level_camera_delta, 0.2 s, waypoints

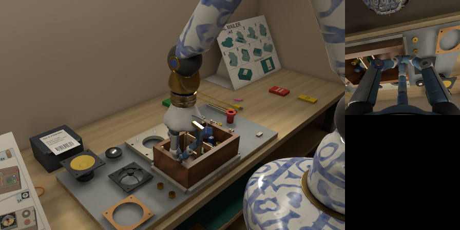R 21 460 616, -2 100 1, -100 -2 -6, 3, tips 0 -9 146, 8 4 146, -9 5 146. Base. Camera 584, 0 49 87, 100 0 0

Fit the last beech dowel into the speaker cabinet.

R500504500500500500497t500506497i491494494m507495496 B500500500
